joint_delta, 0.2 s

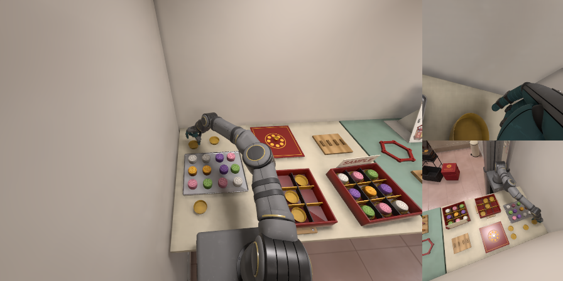R joints 12 84 65 48 -52 42 -26, 655 200 46, 0 0 -100, 65 76 0, 47, tips 13 -1 104, 13 80 106, 5 36 62. Torso joints 581. Base. Head -5 48. Camera 19 153 732, 67 -5 -74, -8 -100 0

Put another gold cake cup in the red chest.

R494528491488499480487501t500499500i500500500m500500499 B500500500 E499500
